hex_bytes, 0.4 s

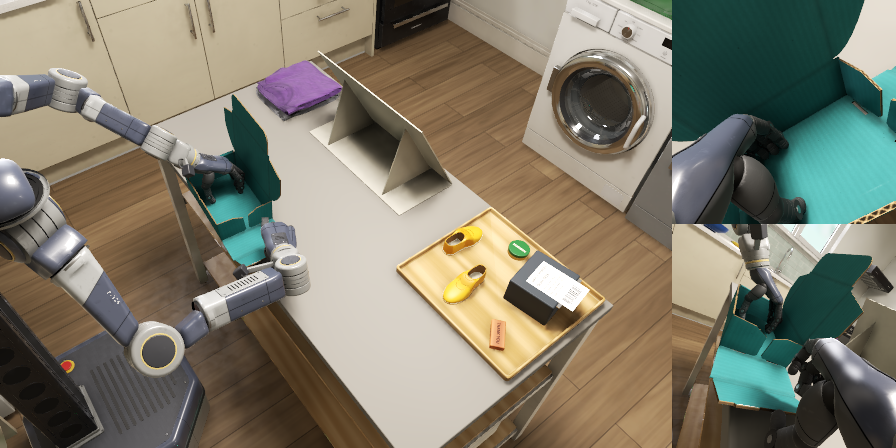R -169 1067 839, -21 90 39, -18 -43 89, 29, tips 16 17 107, 16 78 107, 6 43 74, -10 40 66, -21 39 60. L -300 1093 1042, 12 99 -13, -86 4 -51, 62, tips 14 -7 123, 21 -84 126, 4 -85 125, -12 -86 122, -27 -88 109. Base. Camera 1111, 0 76 65, 100 0 0

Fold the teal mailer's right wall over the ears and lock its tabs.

89C9EA8088817EA7F0BA68008008008008008008008008008008008008008008008008067FB8008008005E7800800800800800800800800800800800800800800800800800800
